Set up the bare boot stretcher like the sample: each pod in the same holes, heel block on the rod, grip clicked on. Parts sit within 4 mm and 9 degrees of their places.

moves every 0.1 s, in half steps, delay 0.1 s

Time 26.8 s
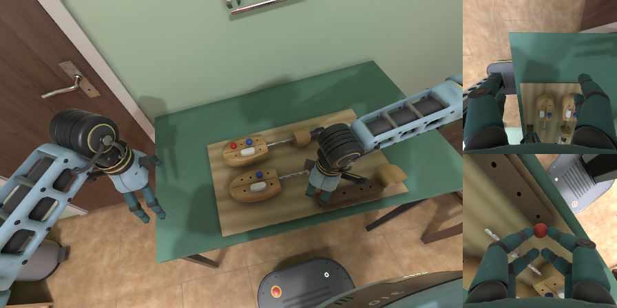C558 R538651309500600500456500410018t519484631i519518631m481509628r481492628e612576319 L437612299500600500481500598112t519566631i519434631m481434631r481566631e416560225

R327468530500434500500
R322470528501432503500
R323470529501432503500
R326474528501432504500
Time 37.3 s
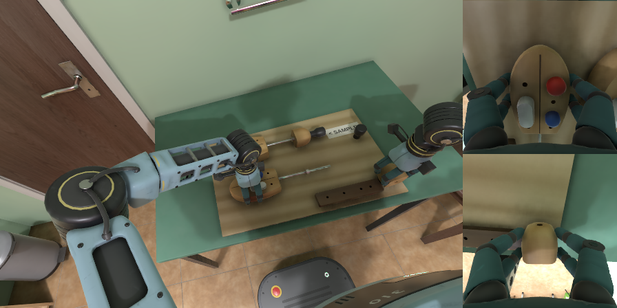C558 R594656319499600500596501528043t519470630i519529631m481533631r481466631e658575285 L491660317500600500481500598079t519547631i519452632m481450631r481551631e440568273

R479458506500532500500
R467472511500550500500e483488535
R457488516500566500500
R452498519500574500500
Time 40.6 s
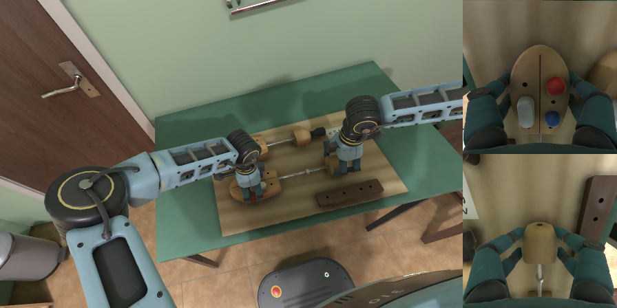C558 R559658331500600500520500402043t519470630i519529631m481533631r481466631e629578313 L491660317500600500481500598079t519547631i519452632m481450631r481551631e440568273

R442498486e449498522
R442498486
R447498488
R457498489
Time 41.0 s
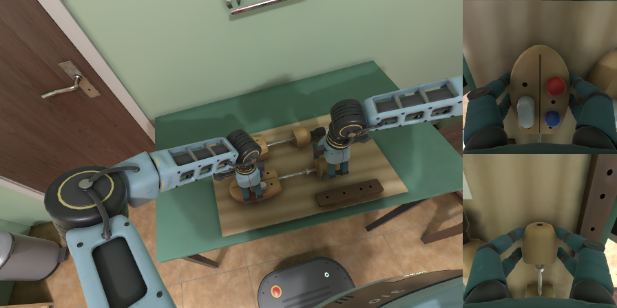C558 R550658329501600500520500402043t519470630i519529631m481533631r481466631e621578316 L491660317500600500481500598079t519547631i519452632m481450631r481551631e440568273

R469498492
R481498494
R489498496
hold
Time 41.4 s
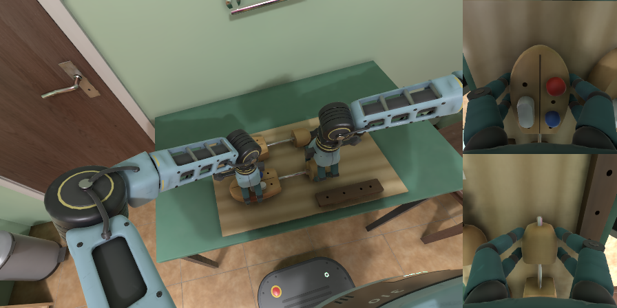C558 R544658328500600500520500402043t519470630i519529631m481533631r481466631e616578318 L491660317500600500481500598079t519547631i519452632m481450631r481551631e440568273

R499498497
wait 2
Rt500505499i500491498m500488498r500513498
R501496498t500499500i500501500m500499500r500499500
Rt500498500i500502500m500502500r500498500
R501492498t500496500i500504500m500504500r500496500
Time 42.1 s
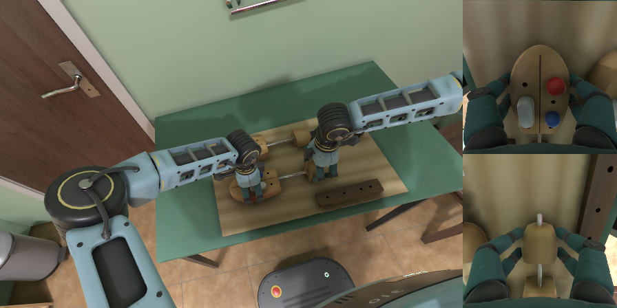C558 R544657328500600500520500402045t519469630i519530631m481534631r481465631e616578318 L491660317500600500481500598079t519547631i519452632m481450631r481551631e440568273

R501480498t500491500i500511500m500509500r500492500
R501464498t500490500r500492500
R506438502503496499500t500493501m500504500r500497500
R514418509504488495500t500498501i500503500
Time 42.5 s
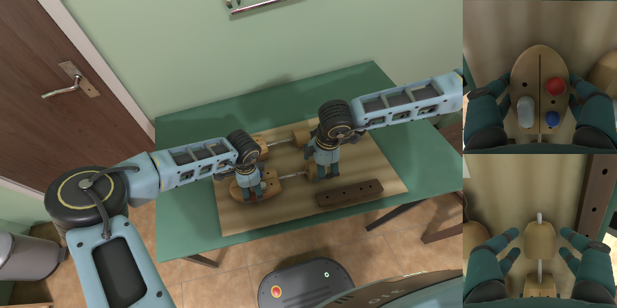C558 R544654328500600500520500402063t519460630i519539631m481541631r481458631e616577318 L491660317500600500481500598079t519547631i519452632m481450631r481551631e440568273

R537420524512470487500
R559436539519452479500
R576460551525440472500
R585480556527434468500
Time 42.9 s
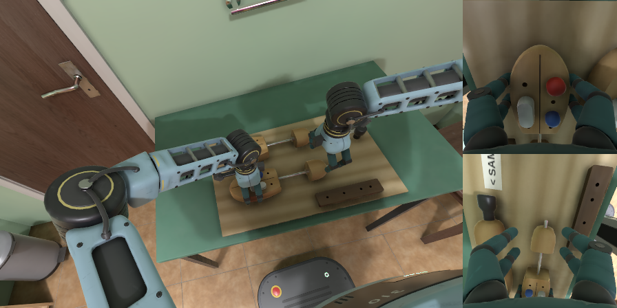C558 R550643332506600508536505407066t519459631i519541631m481541631r481458631e620572317 L491660317500600500481500598079t519547631i519452632m481450631r481551631e440568273

R591492558530430465500
R593498558530430465500e542480480
R592500560532428466500
R592500560532430466500
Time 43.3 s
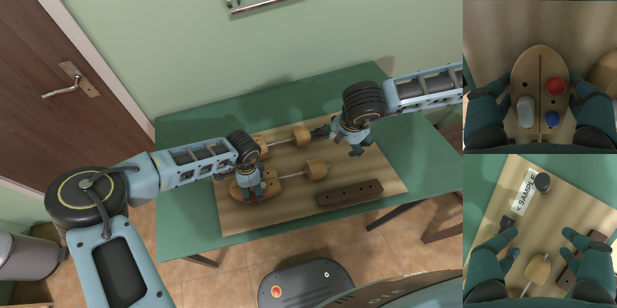C558 R564641342517595527569509428066t519459631i519541631m481541631r481458631e626568314 L491660317500600500481500598079t519547631i519452632m481450631r481551631e440568273

R589500557529432467500
R585504551528436469500
R567514540522448475500
R548526527516464482500
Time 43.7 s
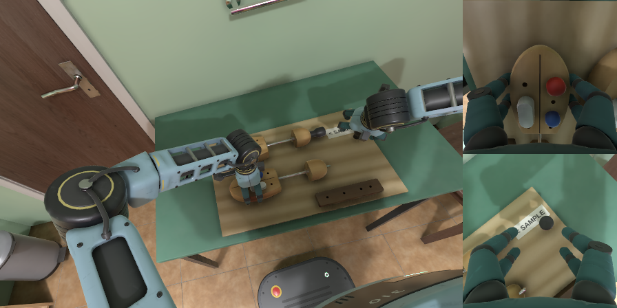C558 R578641352518586548591504459066t519459631i519541631m481541631r481458631e636567308 L491660317500600500481500598079t519547631i519452632m481450631r481551631e440568273

R527528515509480490500
R513524506
R504514501
hold
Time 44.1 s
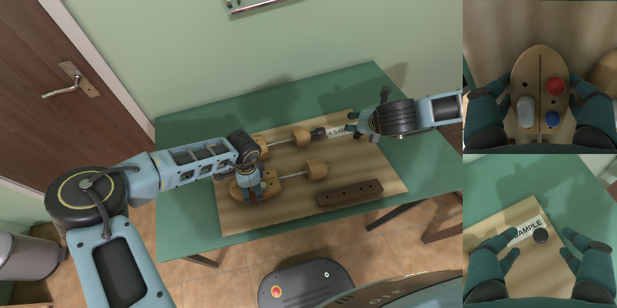C558 R583646355517582554595500470066t519459631i519541631m481541631r481458631e640568305 L491660317500600500481500598079t519547631i519452632m481450631r481551631e440568273

hold
hold
hold
R499512497t500504500i500495500m500495500r500505500
R499526497
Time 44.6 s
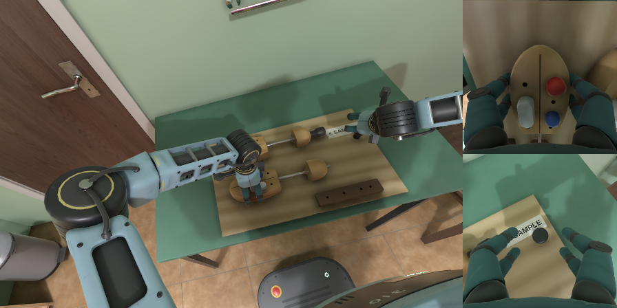C558 R583646355517582555595500470065t519459631i519541631m481541631r481458631e640569305 L491660317500600500481500598079t519547631i519452632m481450631r481551631e440568273

R499542496t500504500i500495500r500505500
R499552497t500505500i500495500m500495500r500505500e481514515 Lt500485501i500522499
R501552496t500505500i500495500m500495500r500505500
R501544498t500502500i500497500m500497500r500503500
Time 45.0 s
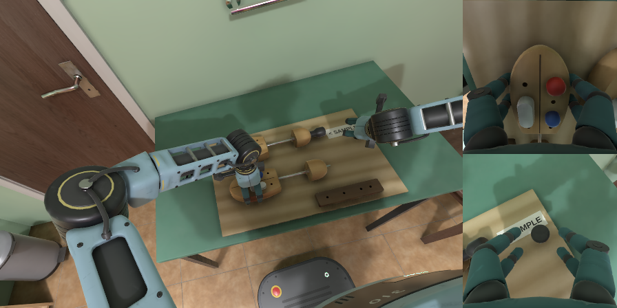C558 R583653355517582555595500470054t519465631i519535631m481536631r481464631e639571307 L491660317500600500481500598078t519547631i519452632m481450631r481551631e440568273

R501532498t500507498i500488498m500488498r500512498
R499520497t500504499i500495499m500494499r500506499
R499512497t499500500i500501500m500501500r500499500
Rt500497501m500504501r500496501
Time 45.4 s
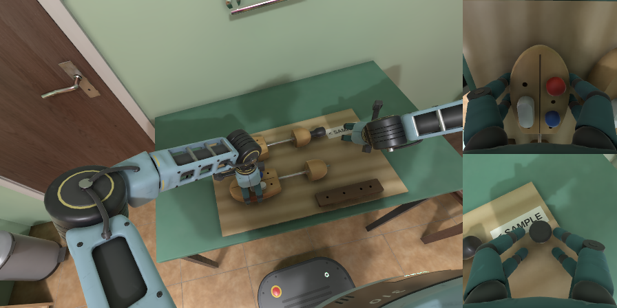C558 R583658355517582555595500470041t519471630i519527630m481528630r481472630e637573308 L491660317500600500481500598078t519547632i519452632m481449631r481551631e440568273

Ri500504501
hold
hold
Rt500512500i500488500m500488500r500512500
Ri500488500
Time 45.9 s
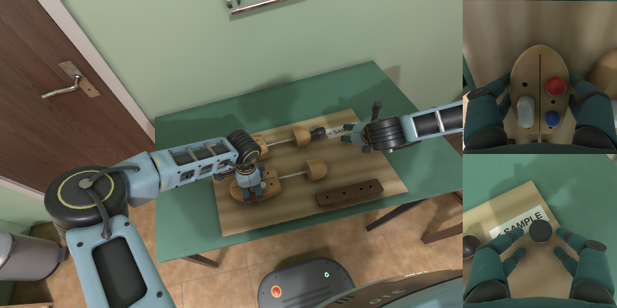C558 R583659355517582555595500470048t519468631i519532631m481531631r481469631e636573308 L491660317500600500481500598078t519547632i519452632m481449631r481551631e441568273

Rt500512500i500488500m500488500r500512500
Rt500503499i500495499m500495499r500505499
Rt500506498i500490497m500492497r500508497
Rt500510496i500484494m500487495r500513495
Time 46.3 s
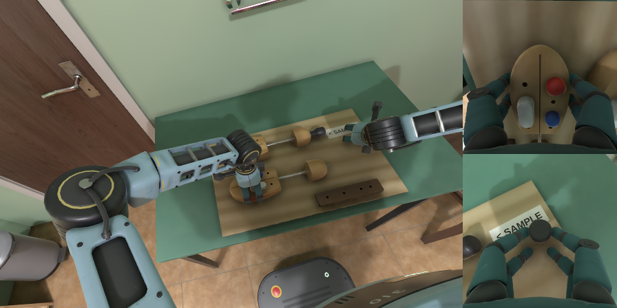C558 R583659355517582555595500470029t519478631i519523631m481519631r481481631e636573308 L491660317500600500481500598078t519547632i519452632m481449631r481551631e441568273

R501496498i500484494m500487495r500512495
R501490498t500512496i500482494m500489496r500510496
R501480498m500494498
R499472497m500498499r500503499
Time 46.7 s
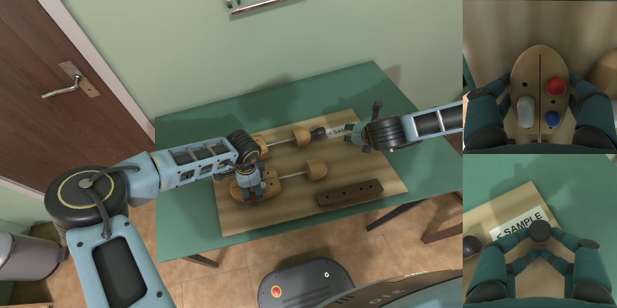C558 R583658355517582555595500470027t519479631i519522631m481506626r481493626e637573308 L491660317500600500481500598078t519547632i519452632m481449631r481551631e440568273

R497460495497502503500
R494450492491508510500
R488446486480516523500
R482454476468526536500
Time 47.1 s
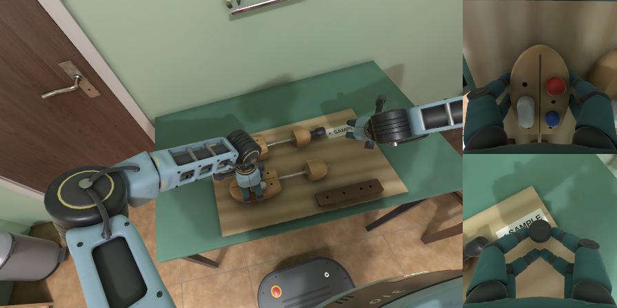C558 R582652354515584552595502468027t519479631i519522631m481507626r481493626e639571307 L491660317500600500481500598078t519547632i519452632m481449631r481551631e440568273

R478464470458532548500
R475470467449536555500
R473474466448540559500
R473474466448540559500
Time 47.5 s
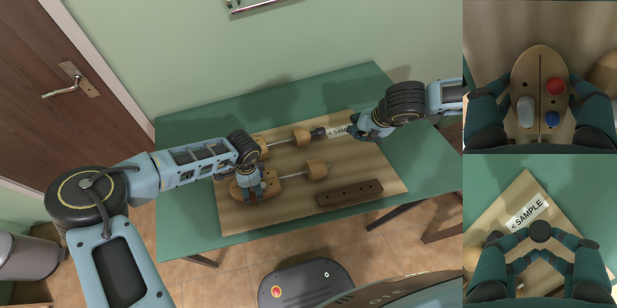C558 R579647349500595531586515451027t519479631i519522631m481507626r481493626e644569303 L491660317500600500481500598078t519547632i519452632m481449631r481551631e440568273

R473476464448540559500
R473476464446540559500
R473478464446542561500
R473478464446542561500
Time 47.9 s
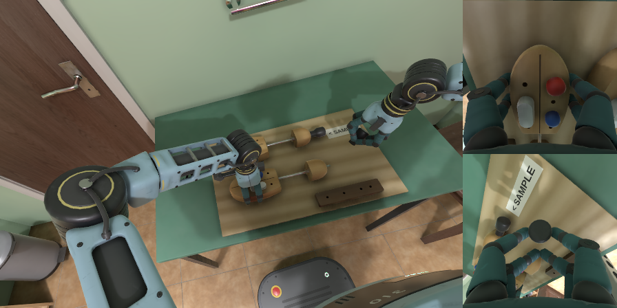C558 R574643343474596506566522429027t519479631i519522631m481507626r481493626e649570298 L491660317500600500481500598078t519547632i519452632m481449631r481551631e440568273

R476480463448542561500
R476480463448542561500
R476482463448540559500
R478482464449540557500
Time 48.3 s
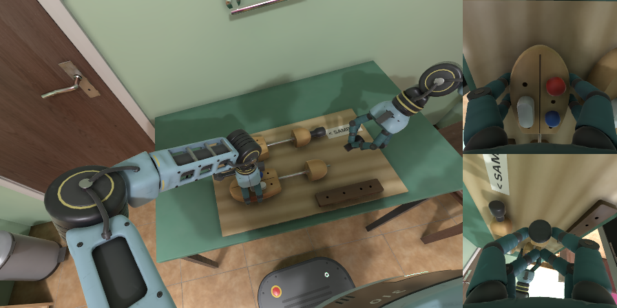C558 R569640337444582489542517411027t519479631i519522631m481507626r481493626e653573293 L491660317500600500481500598078t519547632i519452632m481449631r481551631e440568273

R480492469455534551500
R485508474465528539500
R490522484477518526500
R495524490488510513500
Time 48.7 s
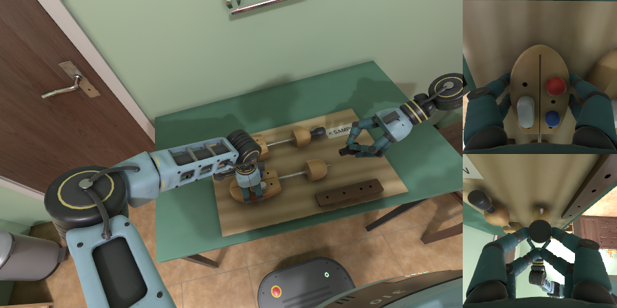C558 R566639333422561484522503403027t519479631i519522631m481507626r481493626e655576288 L491660317499600500481500598078t519547632i519452632m481449631r481551631e440568273

R496518492
R497510495
hold
hold
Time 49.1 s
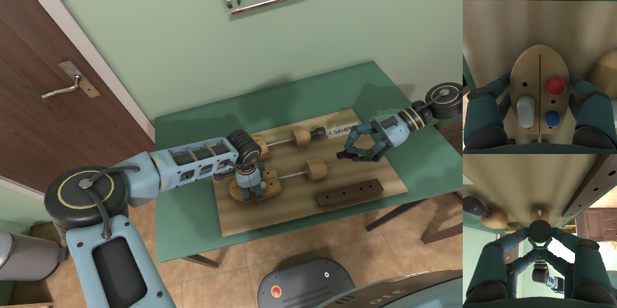C558 R565642332420557484519500402027t519479631i519522631m481507626r481493626e655577288 L491660317499600500481500598078t519547632i519452632m481449631r481551631e440568273

hold
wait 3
R501512498
R501526498e491502514
R501544498
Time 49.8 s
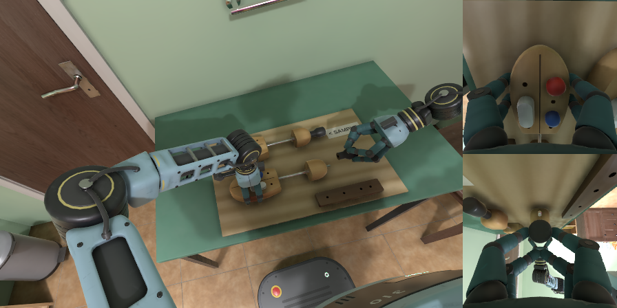C558 R565643332420557484519500402027t519479631i519522631m481507626r481493626e655577289 L491660317499600500481500598078t519547632i519452632m481449631r481551631e441568273

R498554499
R499556497
R499550497
R497538497
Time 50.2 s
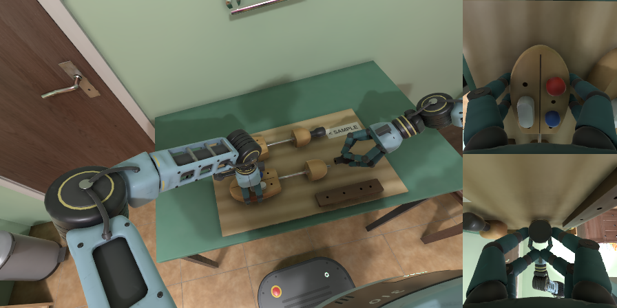C558 R565651332420557484520500402027t519479631i519522631m481507626r481493626e653579291 L491660317499600500481500598078t519547632i519452632m481449631r481551631e440568273

R495526496
R492516498
R493508496
R491502495
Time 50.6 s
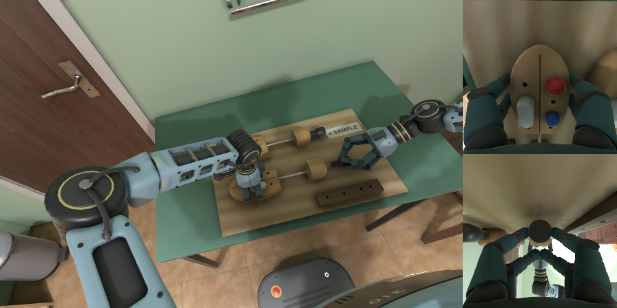C558 R565655332420557484519500402027t519479631i519522631m481507626r481493626e652581293 L491660317499600500481500598078t519547632i519452632m481449631r481551631e440568273

R489500496
R487498496
R485498495
R485498495
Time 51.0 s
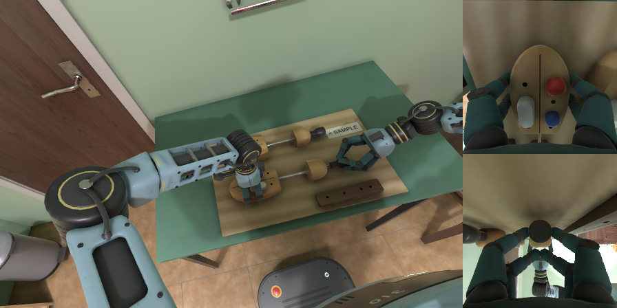C558 R563656332420557484519500402027t519479631i519522631m481507626r481493626e651581294 L491660317499600500481500598078t519547632i519452632m481449631r481551631e440568273

R485498495
hold
hold
hold
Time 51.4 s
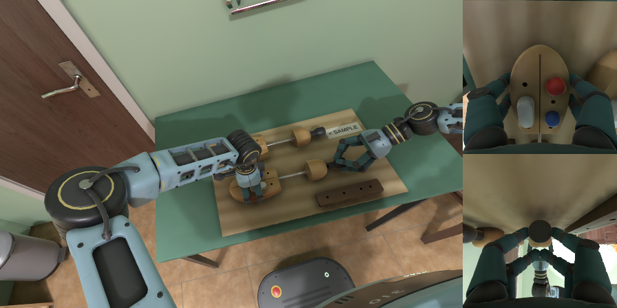C558 R561656331420558484519500402027t519479631i519522631m481507626r481493626e650581295 L491660317499600500481500598078t519547632i519452632m481449631r481551631e440568273

hold
Rt500515495i500476491m500493497r500507497 Lt500481499i501529497m501534497r501465497
R499500497t500526489i500461479m500478487r500522487 Lt500467495i501549488m501554488r501446488
R497500497t500536480i500450463m500467473r500533473 Lt500460492i501558482m501563481r501437481
R491498495t500536479i500450461m500467472 L501498498i501558481m501563480r501437480
R487498496t499536479i500449461r500533472 L503498499m501564480r501437480
R483498495i500449460 L504498499m501564480r501437480
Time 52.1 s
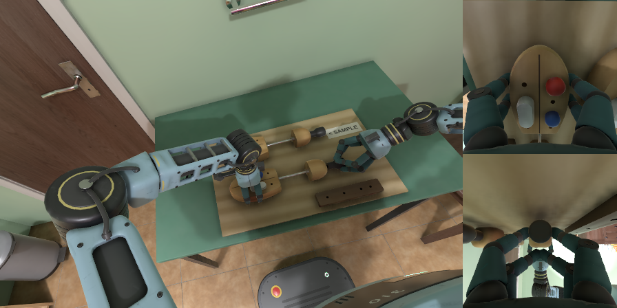C558 R561656331420558484519500402025t519480630i519522631m481505626r481495626e650581295 L491660317500600500481500598077t519546631i519453632m481450631r481550632e440568273

R485498495 L506498500m501564480r501437480
R485498493499500502500 L509498499
R483498493 L513498500
R481498492 L515498500
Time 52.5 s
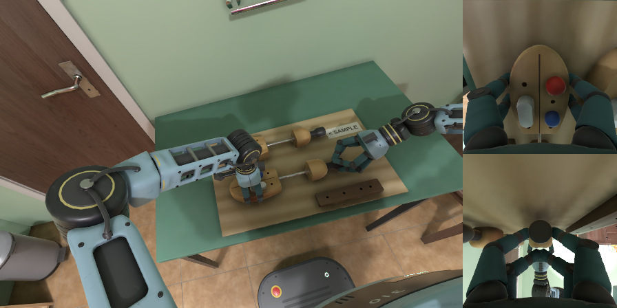C558 R559656331420558485519500402025t518480630i519522631m481505626r481495626e650581295 L491660317499600500481500598077t519546631i519453632m481450631r481550632e441568274

R480498492
R478498491t501536478i500449461r500532472 L516498501i500560480m500563480r500438480
R476498490 L518498502
hold
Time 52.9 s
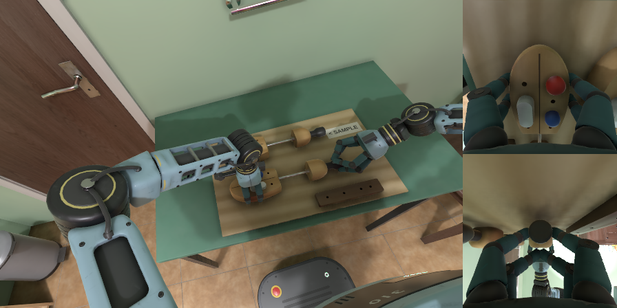C558 R559656331420558485519500402025t519481630i519522631m481505626r481495626e650581296 L492660317499600500481500598077t519546631i519453632m481450631r481550632e441568274

hold
hold
R483498493 L513498500
R489498495 L509498499
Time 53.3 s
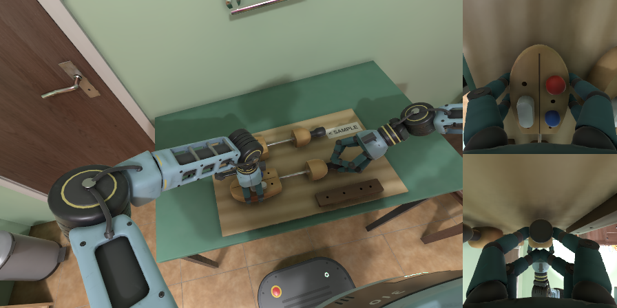C558 R559656331420559485519500402025t520481629i519522631m481505626r481495626e649581296 L492660318499600500481500598077t520546631i519453632m481450631r481550632e441568274

R495498496 L503498499
R499498496 L499498497
R503498497 L497498497
R505498497 L495498496
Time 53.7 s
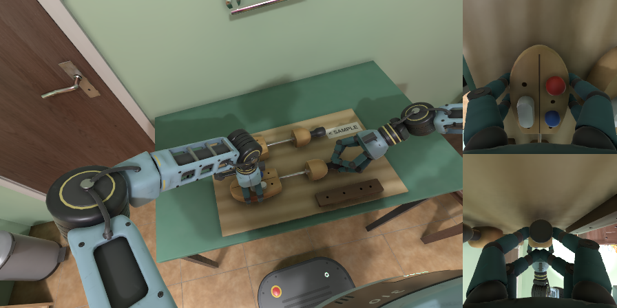C558 R559656331420558484520500402025t520481629i519522631m481505626r481495626e649582296 L492660318500600500481500598077t519546631i519453632m481450631r481550632e441568274

R505498497 L495498496
R506498500
L495498496
hold
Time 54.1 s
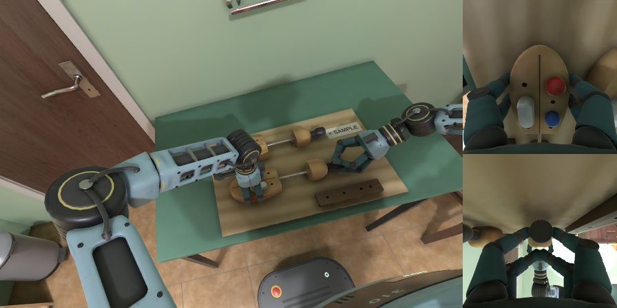C558 R559656331419557484520500402025t520481629i519522631m481505626r481495626e650582295 L492660317500600500481500598077t519546631i519453632m481450631r481550632e440568273

hold
R503498499t499519492i500469486m500481488r500518488 Lt500480498i500533496m500535497r500466497
R499498497t501500500i500499500m500499500r500499500 L497498497t501500500i500499500m500499500r500499500
Rt500498500i500502500m500502500r500498500 L499498497t500502500i500498500m500498500r500502500
Rt500497500i500504500m500504500r500497500 Lt500504500i500496500m500496500r500504500
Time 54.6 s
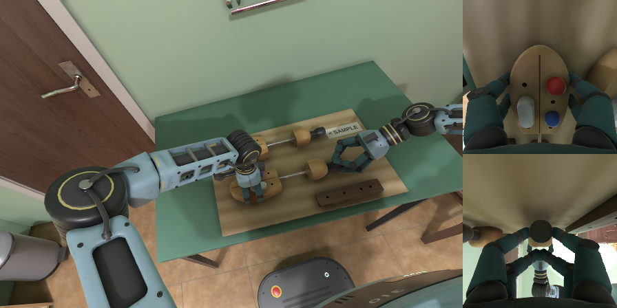C558 R559656331419557484520500402027t519480630i519523631m481505626r481494626e650582295 L492660317500600500481500598078t519547631i519452632m481449631r481551631e440568273

R503496499t500490500i500510499m500517502r500485502 L499494497t500512500i500490500m500491500r500510500
R506490500501500498500t499475500i500523499m500531504r500470504 L499488497t499520499i500482499m500485499r500516499
R518476502502500492500t499471501i500525500m500538505r500462505 L495474496t499515499i500486499m500489499r500512499
R530456503505500485500t499481501i500518500m500530503r500470503 L492454498m500494500r500506500
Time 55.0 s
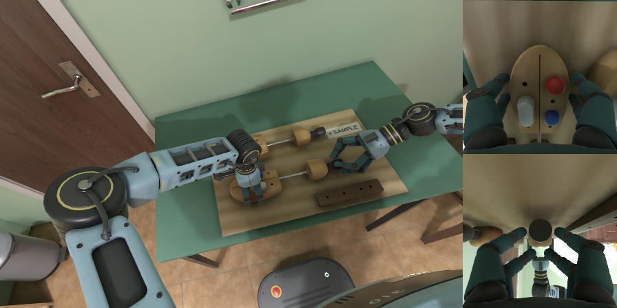C558 R560655331419557484519500402049t519468631i519533631m481520629r481481628e650582295 L491659317500600500481500598101t519559632i519442632m481439631r481560631e440568273

R550430507506500475500t500493500m500518500r500481501 L487428496m500499500
R564408509506500466500i500503500 L481404494
R574396512507500463500 L479392493e475450467
R576396513506500460500m500502500 L479392493t500499501e480448469
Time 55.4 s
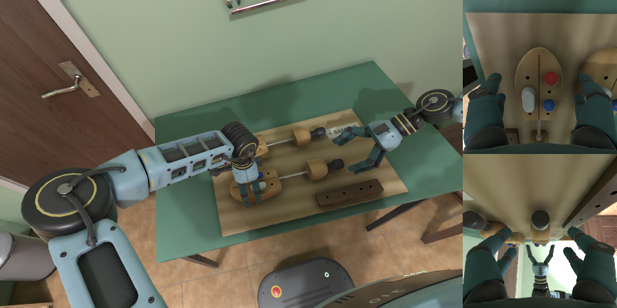C558 R566647332426566486519500402085t519450631i519550631m481548631r481452632e654576290 L490650317500600500481500598112t518567631i519434631m481434631r481567631e438563270

R563412511506500466500 L483408495
R550434509504500474500 L487430496
R530460505503500484500 L493458496
L497478497
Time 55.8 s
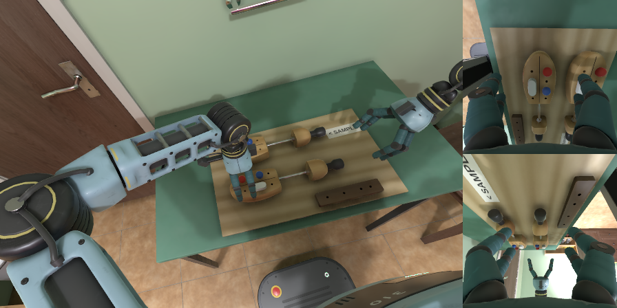C558 R577633334439579489519500402085t519450631i519551631m481550631r481450632e659572283 L487635316500600500480500598112t518566631i519434631m481434631r481566631e434556266

R504490499
hold
hold
hold
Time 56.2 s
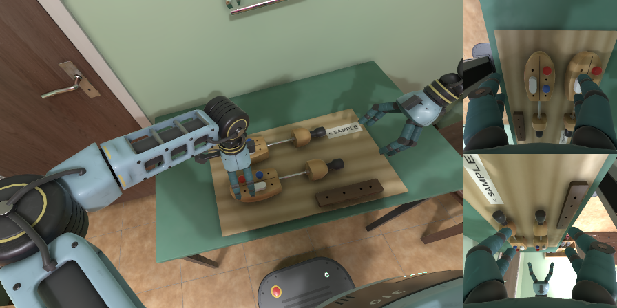C558 R579630335442581489519500402085t519450631i519551631m481550631r481450632e659572283 L487632316500600500481500598112t518566631i519434631m481434631r481566631e434555265

hold
hold
hold
hold
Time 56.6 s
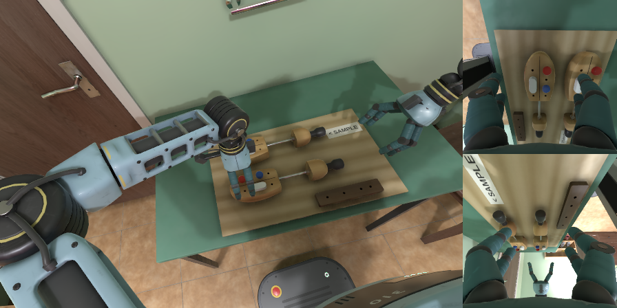C558 R579630335442581489519500402085t519450631i519551631m481550631r481450632e659572283 L487632316500600500481500598112t518566631i519434631m481434631r481566631e434555265

hold
hold
hold
hold
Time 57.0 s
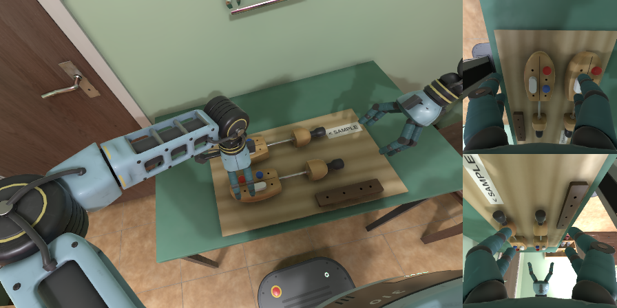C558 R579630335442581489519500402085t519450631i519551631m481550631r481450632e659572283 L487632316500600500481500598112t518566631i519434631m481434631r481566631e434555265

done
